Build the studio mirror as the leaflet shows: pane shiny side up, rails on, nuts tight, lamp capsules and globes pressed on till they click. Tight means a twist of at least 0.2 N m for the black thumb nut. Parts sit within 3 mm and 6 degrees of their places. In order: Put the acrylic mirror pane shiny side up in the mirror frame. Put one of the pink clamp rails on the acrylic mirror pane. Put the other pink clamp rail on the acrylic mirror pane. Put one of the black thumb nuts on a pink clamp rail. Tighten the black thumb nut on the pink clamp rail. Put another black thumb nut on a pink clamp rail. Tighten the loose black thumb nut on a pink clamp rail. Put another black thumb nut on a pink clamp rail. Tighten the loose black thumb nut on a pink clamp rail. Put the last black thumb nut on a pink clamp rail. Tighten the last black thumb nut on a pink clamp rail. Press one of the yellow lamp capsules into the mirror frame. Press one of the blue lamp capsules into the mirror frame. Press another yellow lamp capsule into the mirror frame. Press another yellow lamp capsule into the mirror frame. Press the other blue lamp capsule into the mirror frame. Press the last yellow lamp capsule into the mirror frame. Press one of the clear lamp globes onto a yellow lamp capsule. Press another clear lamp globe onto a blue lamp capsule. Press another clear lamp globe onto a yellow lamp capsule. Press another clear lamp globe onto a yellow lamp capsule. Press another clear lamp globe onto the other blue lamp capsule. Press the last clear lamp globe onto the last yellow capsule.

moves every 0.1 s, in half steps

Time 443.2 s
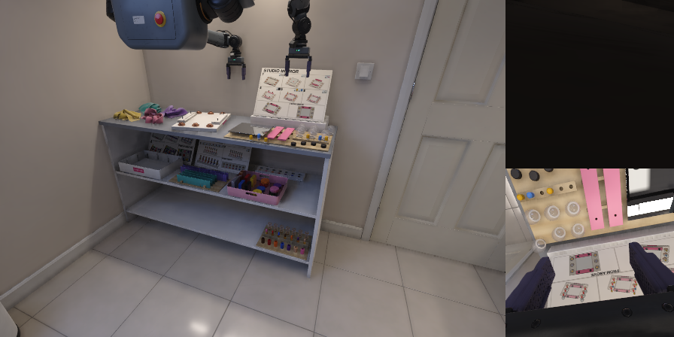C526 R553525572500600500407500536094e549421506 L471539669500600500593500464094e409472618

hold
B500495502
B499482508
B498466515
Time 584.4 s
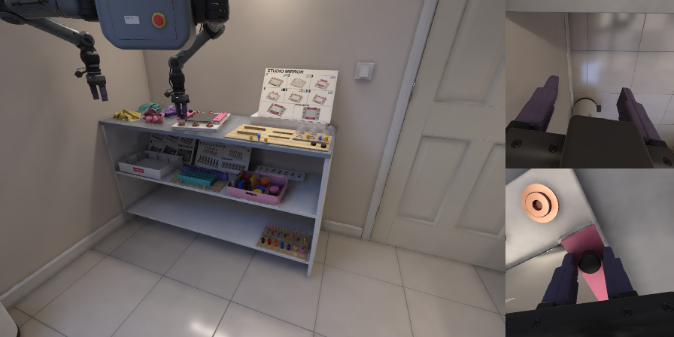C526 R391589615500600500408500540033e446469618 L285562597500600500586500448076e252461540

hold
hold
hold
hold
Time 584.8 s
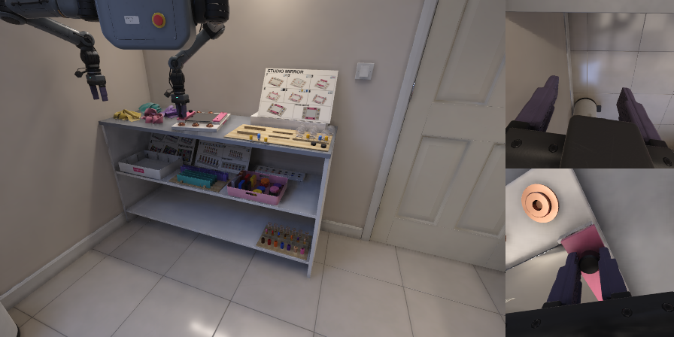C526 R391589615500600500408500540025e446469618 L284562597500600500586500448076e252461540

R500500500502508501500
R500500500502546501500
R500500500500586500500
R500500500500604500500
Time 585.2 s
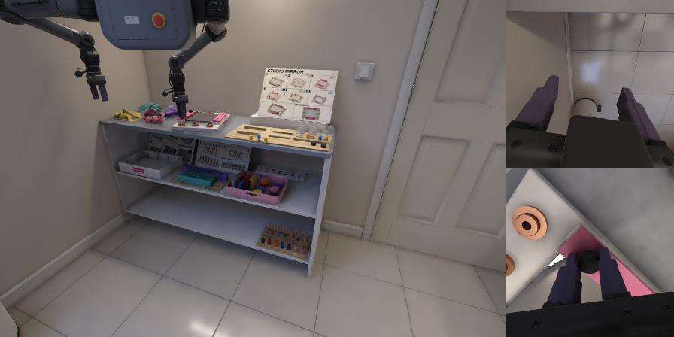C526 R391589615500600500434500575025e448473618 L284562597500600500586500448076e252461540

R500500500500608500500
R500500500500608500500
R500500500502608501500
R500500500502608501500
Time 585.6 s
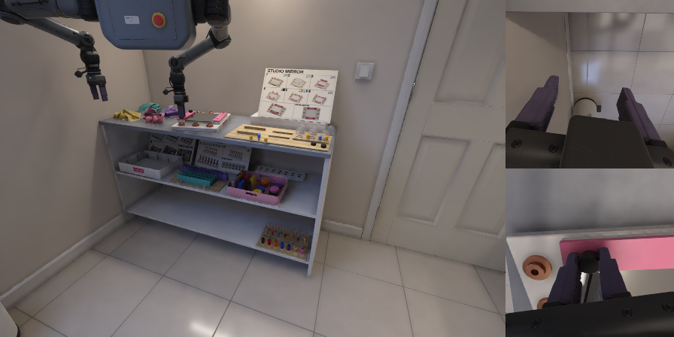C526 R391589615500600500500500600025e454481617 L284562597500600500586500448076e252461540

R500500500500606500500
R500500500500606500500
R500500500500608500500
R500500500500608500500
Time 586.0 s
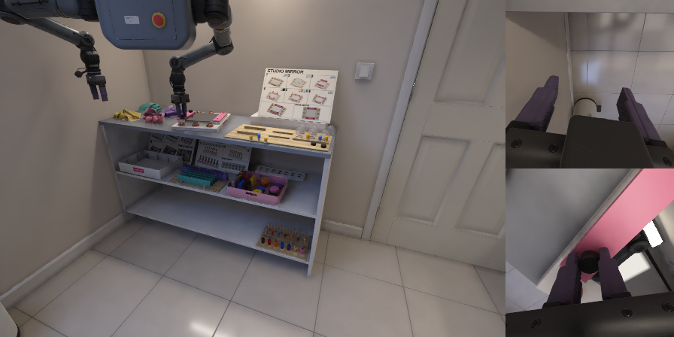C526 R391589615500600500573500568025e457489614 L284562597500600500586500448076e252461540

R500500500500608500500e507524490
R500500500501608498500e502508497
R500500500501608498500e497498500
R500500500501608498500e498502499
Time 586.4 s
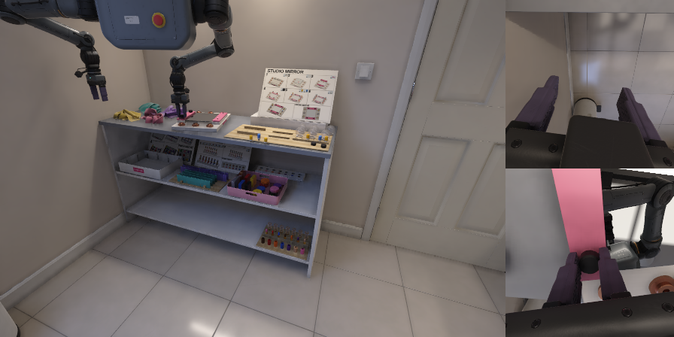C526 R391589615500600500598500482025e458492613 L284562597500600500586500448076e252461540

R500500500501608498500e498502499
R500500500500608500500e500502500
R500500500500608500500e496498502
R500500500500608500500e497500500
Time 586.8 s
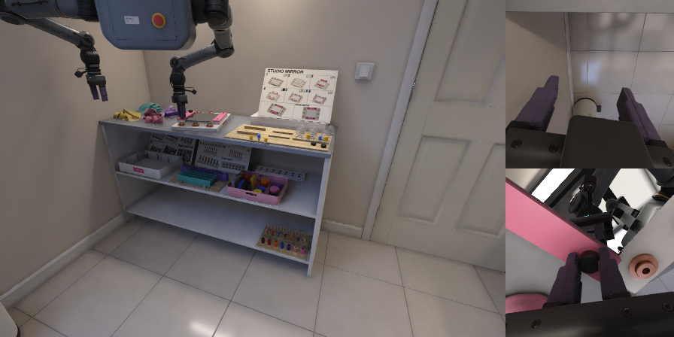C526 R391589615500600500554500416025e459492613 L284562597500600500586500448076e252461540

R500500500500608500500e497500500
R500500500500608500500e499496502
R500500500500608500500e498502499
R500500500500608500500e498504499
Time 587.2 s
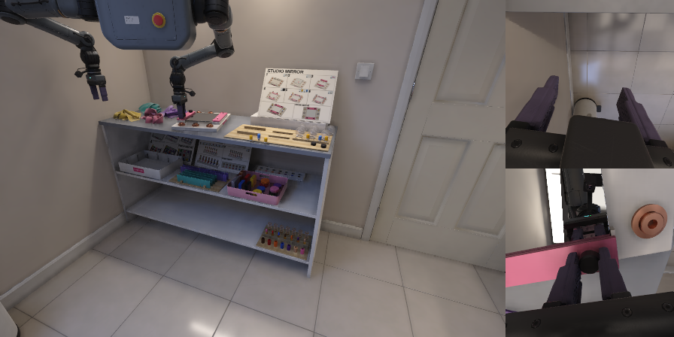C526 R391589615500600500475500403025e459492613 L284562597500600500586500448076e252461540

R500500500500608500500e498504499
R500500500500608500500e497498500
R500500500500608500500
R500500500500608500500e504520491
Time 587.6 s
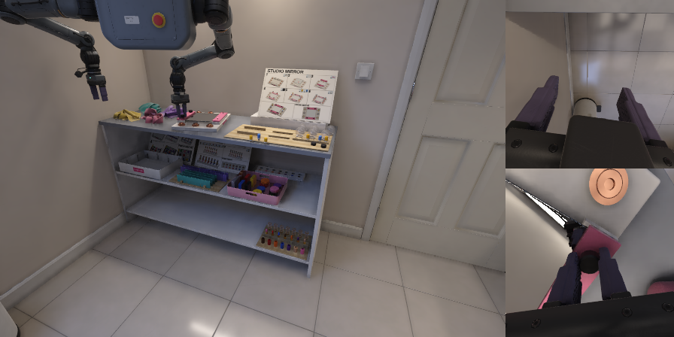C526 R391589615500600500412500453025e459493612 L284562597500600500586500448076e252461540

R500500500500600500500
R500500500500562500500
hold
hold
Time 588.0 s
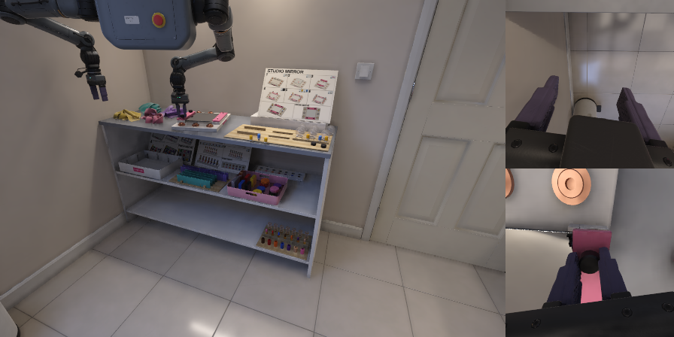C526 R391589615500600500401500488025e460497611 L284562597500600500586500448076e252461540

R500500500500500500500
R500500500500500500510
R500500500500500500508
hold
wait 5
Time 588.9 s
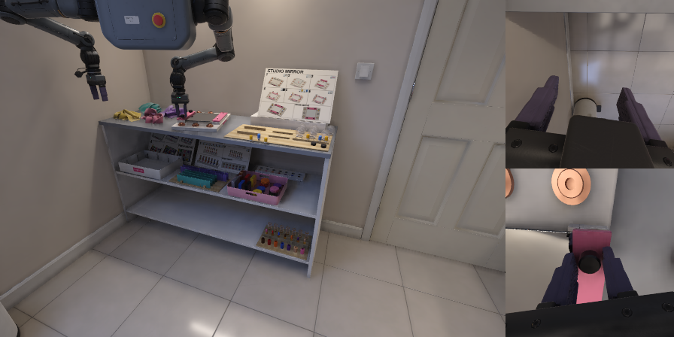C526 R391589615500600500401500488033e460497611 L284562597500600500586500448076e252461540

R500500500500492500500
R500500500500454500500
R500500500500414500500e491474513
R500498500500396500500
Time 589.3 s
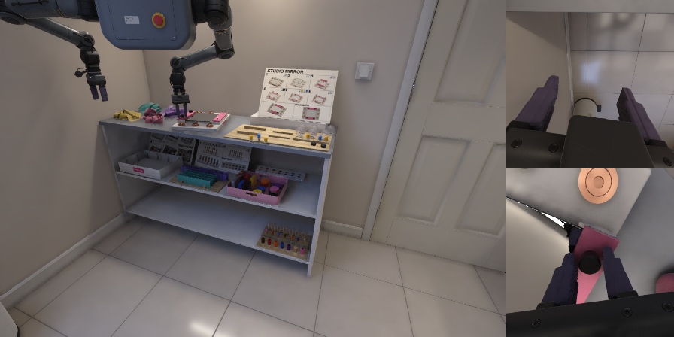C526 R391589615500600500410500456033e459494612 L284562597500600500586500448076e252461540

R500498500500394500500
R498500499500394500500e485466514
R498500499500392500500
R500500500500392500500
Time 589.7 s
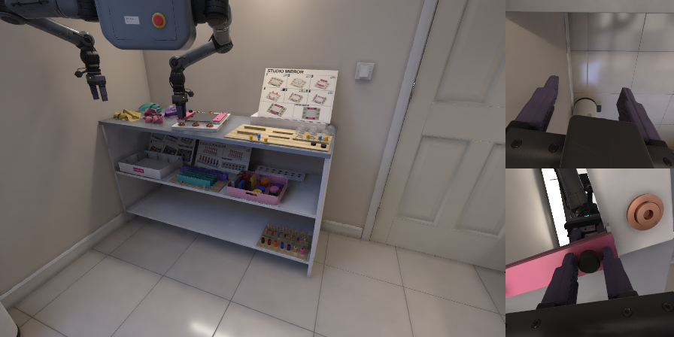C526 R391589615500600500481500402033e456487615 L284562597500600500586500448076e252461540

R502500501500392500500
R500500500500392500500e480462511
R500500500500392500500
R500498500500392500500
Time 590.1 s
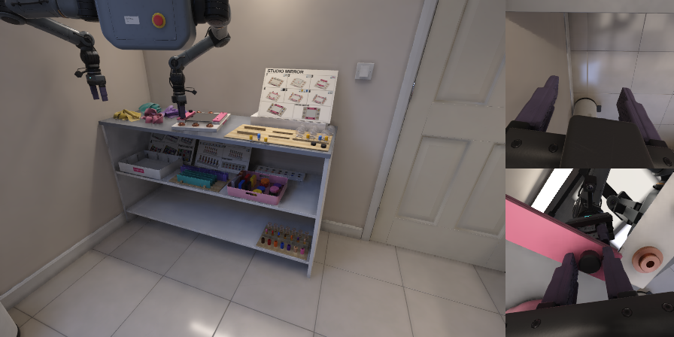C526 R391589615500600500559500420033e453479617 L284562597500600500586500448076e252461540

R500500500500394500500e474462506
R499500502500394500500
R500498500500392500500e486480502
R501498498500392500500e497496500
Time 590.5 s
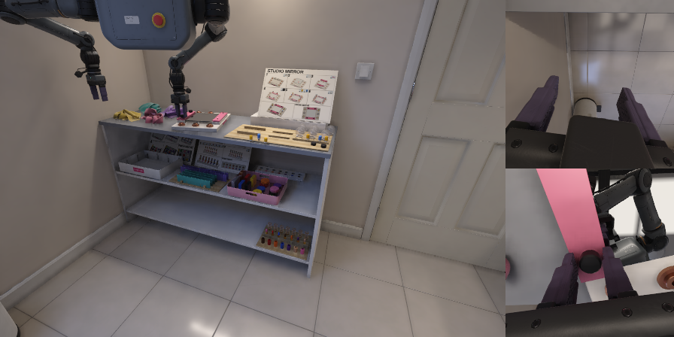C526 R391589615500600500599500488033e448472618 L284562597500600500586500448076e252461540

R502500501500392500500e497496500
R499502502500392500500e500498500
R500500500500392500500e500502500
R500500500500392500500e500500500
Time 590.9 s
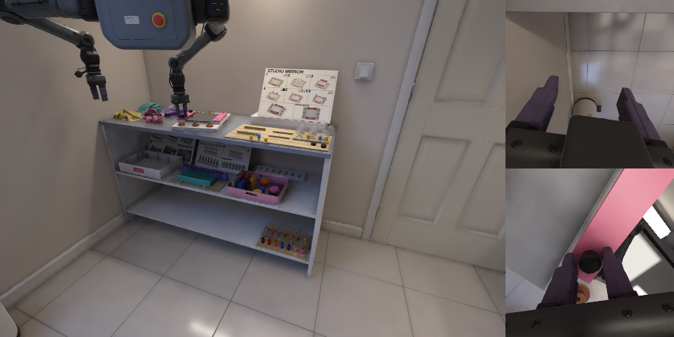C526 R391589615500600500576500565033e448472618 L284562597500600500586500448076e252461540

R500500500500392500500e500500500
R500500500500392500500e503506500
R500500500500392500500e503506500
R500500500500394500500e497494500
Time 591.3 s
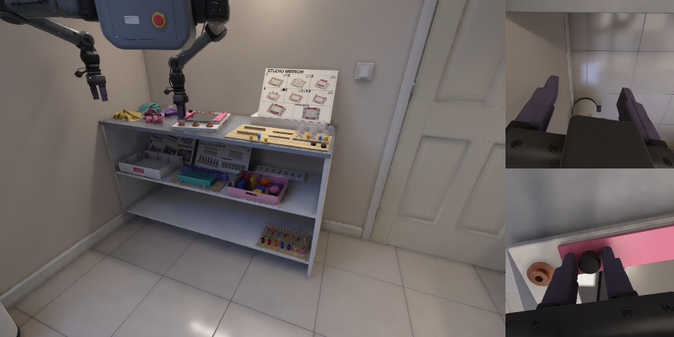C526 R391589615500600500504500600033e448473618 L284562597500600500586500448076e252461540

R500500500498394499500e497494500
R500500500498392499500e500500500
R500500500500392500500e497494500
R500500500500392500500
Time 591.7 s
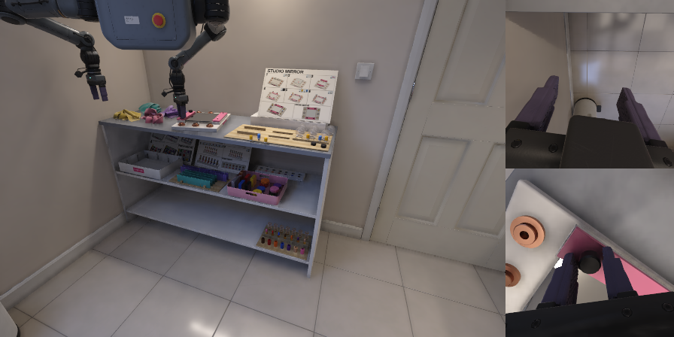C526 R391589615500600500430500571033e447471618 L285562597500600500586500448076e252461540

R500500500500400500500
R500500500500438500500
hold
hold
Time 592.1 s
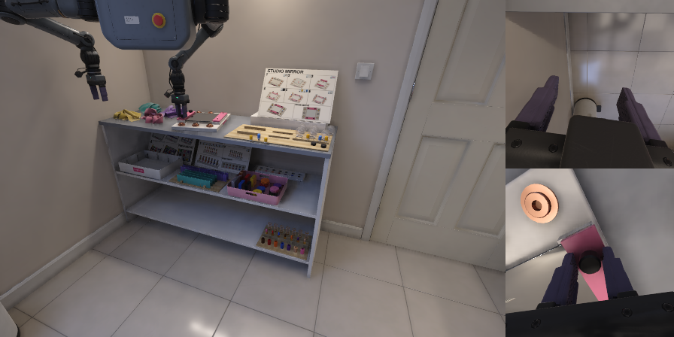C526 R391589615500600500408500540033e444467618 L284562597500600500586500448076e252461540

R500498500500500500467
hold
hold
hold
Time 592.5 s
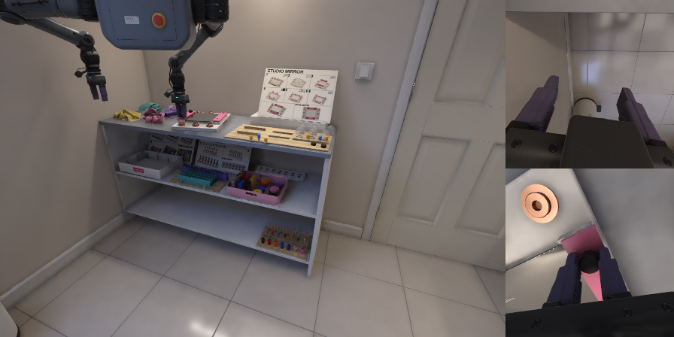C526 R391589615500600500408500540025e444467618 L284562597500600500586500448076e252461540

hold
hold
R500502500500508500500
R500502500500546500500
R500502500500586500500
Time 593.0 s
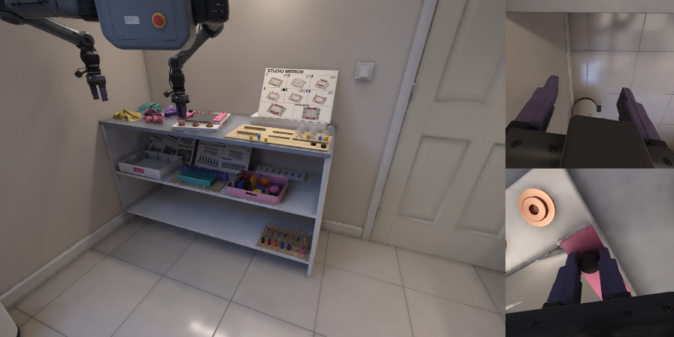C526 R391589615500600500411500546025e445468618 L284562597500600500586500448076e252461540

R500502500500604500500
R500502500500608500500
R500502500500608500500
R500502500500610500500
